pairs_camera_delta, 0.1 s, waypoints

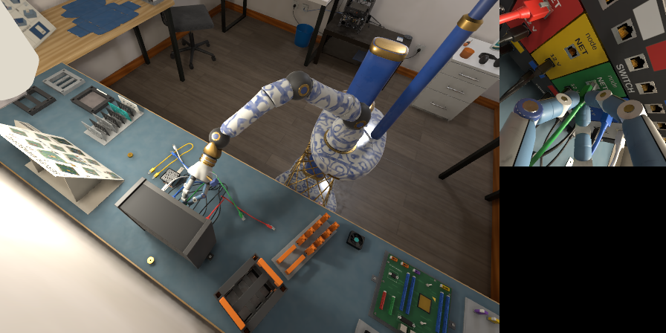R -226 121 827, -47 88 5, -85 -44 -28, 7, tips 0 -13 147, 10 6 148, -9 5 148. Base. Camera 953, 7 -52 -85

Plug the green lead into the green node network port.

position x=+0 y=+1 z=+0 rotation rx=+0.3 ry=+0.1 rz=+0.0 grip=-1 thumb thumb_x=+0 thumb_y=+19 thumb_z=-10 index index_x=-22 index_y=-13 index_z=-16 middle middle_x=+22 middle_y=-13 middle_z=-16 | base forward=+0 left=+0 turn_left=+0.0
